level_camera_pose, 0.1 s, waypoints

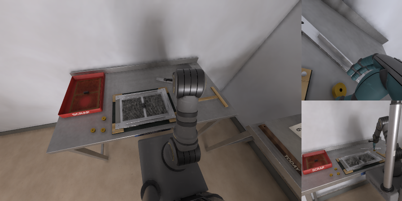R 196 594 575, 0 100 0, 39 0 92, 43, tips 13 11 105, 20 67 105, 6 67 105. Base. Head -12 54. Camera 629, 0 81 58, 100 0 0
R549649394500600500539500592043t500500500i500500500m500500500 B500500500 E500500

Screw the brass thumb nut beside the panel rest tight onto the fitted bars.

R549651393500600500539500592033t500505500i500495500m500495500 E495499
